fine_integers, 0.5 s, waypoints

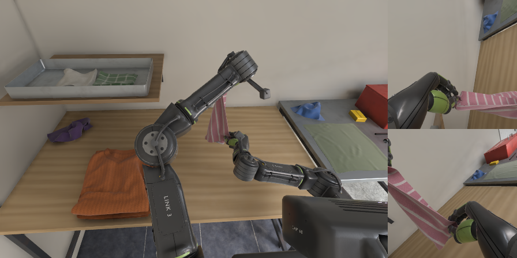R 572 50 202, 77 51 -39, 55 -83 -1, 0, tips 15 45 122, 25 54 125, 4 54 124, -13 50 122, -27 52 109. L 622 71 410, 46 36 -81, -79 58 -19, 0, tips 19 -46 122, 23 -58 126, 4 -50 123, -13 -48 122, -28 -51 109. Base. Camera -46 230 777, 76 -6 -65, -6 -100 1
57209,5015,20163,-22780,-6835,-15073,0,1519,4548,12174,2457,5403,12517,438,5421,12441,-1263,4983,12154,-2734,5159,10916,62213,7072,40962,-12050,22206,1293,0,1863,-4554,12192,2342,-5845,12638,404,-5005,12336,-1261,-4828,12183,-2790,-5103,10880,0,0,0

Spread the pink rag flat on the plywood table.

54505,1573,20579,-21700,-9402,-13268,0,1866,6722,10992,1961,3928,11875,421,4775,12111,-1263,4883,12154,-2702,5129,10913,59982,7858,40225,-10837,23636,-232,0,1859,-6850,10983,1970,-3812,11801,418,-4662,12114,-1261,-4821,12183,-2788,-5098,10881,9,2,1
